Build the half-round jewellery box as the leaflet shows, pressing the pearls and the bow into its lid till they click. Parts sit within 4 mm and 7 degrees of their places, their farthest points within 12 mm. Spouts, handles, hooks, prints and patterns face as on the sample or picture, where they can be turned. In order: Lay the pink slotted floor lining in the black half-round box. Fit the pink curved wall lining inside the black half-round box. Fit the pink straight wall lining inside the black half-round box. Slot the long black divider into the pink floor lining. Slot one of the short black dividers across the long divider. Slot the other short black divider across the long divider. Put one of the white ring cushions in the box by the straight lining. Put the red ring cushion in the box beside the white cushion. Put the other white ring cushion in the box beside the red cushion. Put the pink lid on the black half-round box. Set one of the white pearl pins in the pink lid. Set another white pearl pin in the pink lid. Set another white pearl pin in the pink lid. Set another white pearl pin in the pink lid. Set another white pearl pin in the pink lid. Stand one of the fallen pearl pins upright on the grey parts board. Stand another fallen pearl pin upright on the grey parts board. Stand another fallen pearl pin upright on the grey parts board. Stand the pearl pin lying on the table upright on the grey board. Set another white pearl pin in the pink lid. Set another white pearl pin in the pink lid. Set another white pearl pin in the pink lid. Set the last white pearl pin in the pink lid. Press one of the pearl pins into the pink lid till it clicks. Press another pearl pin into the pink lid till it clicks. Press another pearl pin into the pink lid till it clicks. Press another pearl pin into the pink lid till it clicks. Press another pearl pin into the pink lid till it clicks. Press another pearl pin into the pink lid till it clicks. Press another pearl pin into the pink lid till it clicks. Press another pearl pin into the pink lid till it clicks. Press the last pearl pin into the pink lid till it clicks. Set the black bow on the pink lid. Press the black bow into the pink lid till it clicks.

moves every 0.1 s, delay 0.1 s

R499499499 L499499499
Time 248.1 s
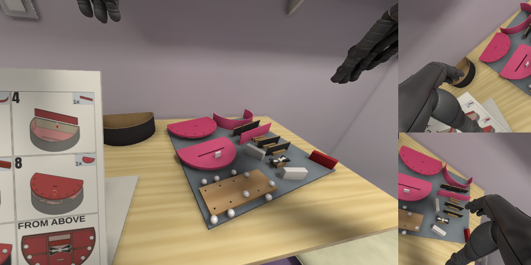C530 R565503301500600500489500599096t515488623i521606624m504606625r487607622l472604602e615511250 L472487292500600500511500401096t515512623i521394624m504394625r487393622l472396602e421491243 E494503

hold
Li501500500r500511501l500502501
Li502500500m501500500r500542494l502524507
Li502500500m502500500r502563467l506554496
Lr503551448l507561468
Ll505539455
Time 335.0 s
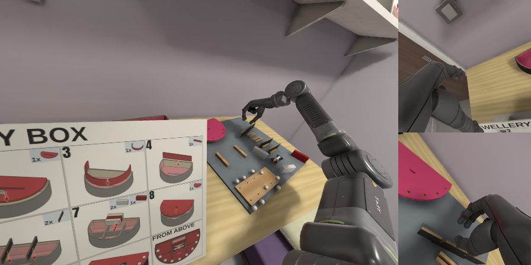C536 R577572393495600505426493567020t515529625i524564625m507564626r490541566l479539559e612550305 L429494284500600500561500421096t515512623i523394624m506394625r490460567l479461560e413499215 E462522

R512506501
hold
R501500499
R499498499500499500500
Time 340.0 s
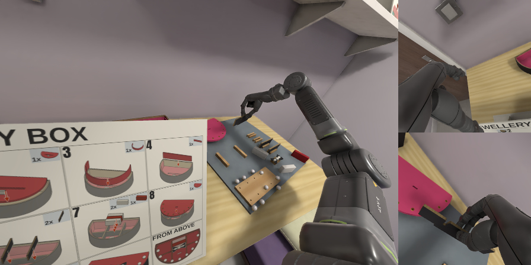C536 R565564389495600505429493570000t515539624i523554625m506554625r490543556l478542551e612549306 L429494284500600500561500421096t515512623i523394624m506394625r490460567l479461560e413499215 E462522

R445497482500503500500
R446496482500504500500
R445496482500504500500
R445496482500503501500e485490514
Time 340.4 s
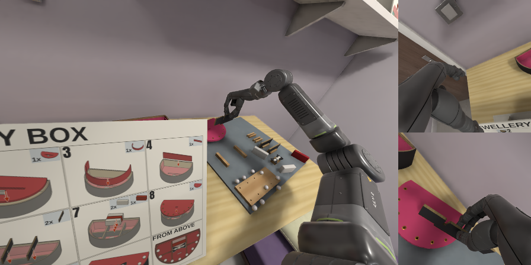C536 R540563381496600506433493574000t515539624i523554625m505554625r490543556l478542551e608548309 L429494284500600500561500421096t515512623i523394624m506394625r490460567l479461560e413499215 E462522

R445497482500503501500e483487514
R446498482500503500500e480486515 Le500499500
R446499482500504500500e475487518
R446499483500504500500e472488519
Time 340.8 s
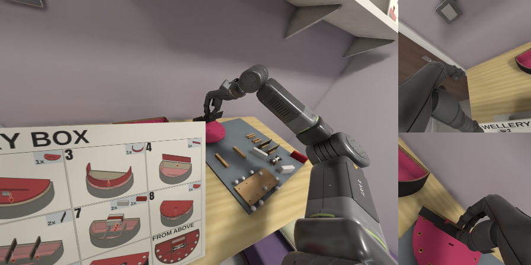C535 R520564376496600506436493576000t515539624i523554625m505554625r490543556l478542551e602545315 L429495285500600500561500421096t515512623i523394624m506394625r490460567l479461560e412499216 E462522

R446499482501503501500e469487519
R446500482501503501500t501518493e466486518
R446500481500504500500e462485518
R445500482500504500500e457485517
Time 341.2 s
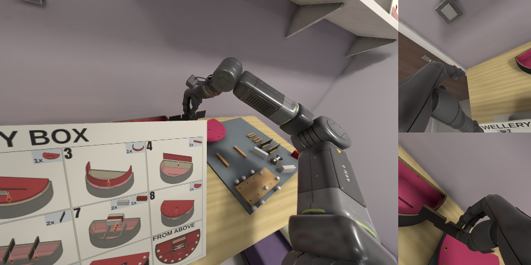C536 R499564369495600506440492579000t514539624i523554625m505554625r490543556l478542551e590539321 L429495285500600500561500421096t515512623i523394624m506394625r490460567l479461560e413499215 E462522

R444501482500503500500e455485514
R445501482500503500500e453486512
R446502482500504500500e451488509
R450508483e454494507
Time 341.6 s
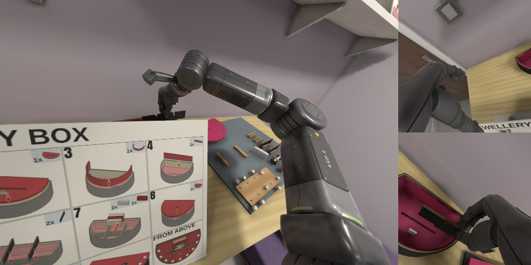C536 R477564361496600506444493582000t514539624i523554625m505554625r490543556l478542551e573532326 L429494284500600500561500421096t515512623i523394624m506394625r490460567l479461560e413498215 E462522

R457516486501503501500e459498505
R474525491
R489530495
R499526498
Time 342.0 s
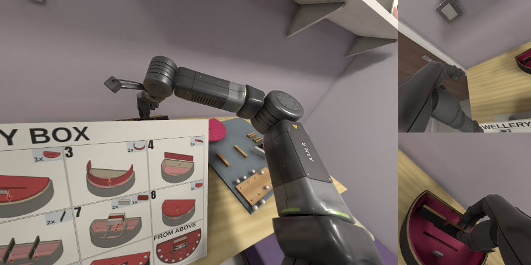C536 R462572357496600507447492584000t514539624i523554625m505554625r490543556l478542551e558531328 L429494284500600500561500421096t515512623i523394624m506394625r490460567l479461560e414498215 E462522

R501517499500500500500
R501507499
hold
hold
